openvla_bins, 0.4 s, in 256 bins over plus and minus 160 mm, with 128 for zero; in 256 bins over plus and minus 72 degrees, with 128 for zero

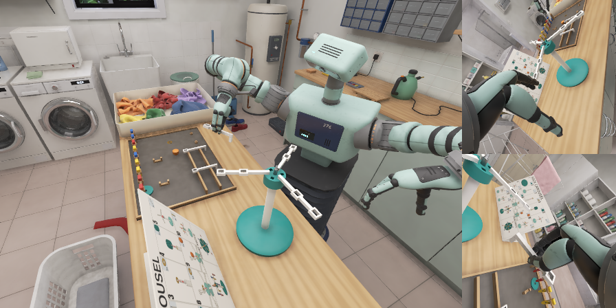R -40 -79 716, -17 86 48, -38 39 -84, 3, tips 14 29 104, 18 45 105, 5 43 105. L 323 104 437, -2 81 59, 97 15 -17, 81, tips 13 10 103, 18 -89 104, 3 -90 105. Base. Camera 647, 2 -80 -60

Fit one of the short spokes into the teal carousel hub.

186 140 72 116 159 157 0 128 128 128 128 128 128 128 128 128 128 129 128 128 128 128 255 128 128 128 128 128 128 128 128 128 128 128 128
